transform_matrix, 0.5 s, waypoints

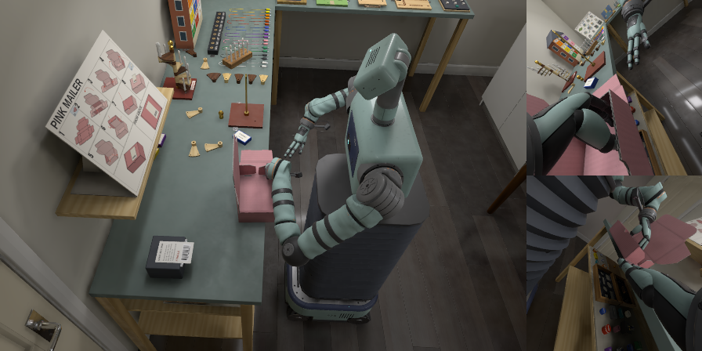R 227 -276 829, 14 20 -97, 56 79 24, 25, tips 47 87 62, 22 120 82, 3 129 86. L 337 -66 885, 0 0 -100, -34 94 0, 25, tips 13 -21 104, 18 -58 106, 3 -58 106. Base. Camera 367 849 2042, 0 -63 -78, -100 -3 2
right matrix: -0.817 0.560 0.141 0.227 0.577 0.792 0.198 -0.276 -0.001 0.243 -0.970 0.829; gripper: 0.025; thumb: 0.047 0.087 0.062; index: 0.022 0.120 0.082; middle: 0.003 0.129 0.086
left matrix: -0.940 -0.341 0.001 0.337 -0.341 0.940 0.005 -0.066 -0.003 0.004 -1.000 0.885; gripper: 0.025; thumb: 0.013 -0.021 0.104; index: 0.018 -0.058 0.106; middle: 0.003 -0.058 0.106
base: 0.000 0.000 0.000

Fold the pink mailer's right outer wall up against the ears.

right matrix: -0.817 0.560 0.141 0.227 0.577 0.792 0.197 -0.276 -0.001 0.243 -0.970 0.829; thumb: 0.047 0.088 0.062; index: 0.023 0.120 0.081
left matrix: -0.692 -0.722 -0.004 0.374 -0.722 0.692 0.005 0.014 -0.001 0.006 -1.000 0.875; gripper: 0.026; thumb: 0.013 -0.021 0.105
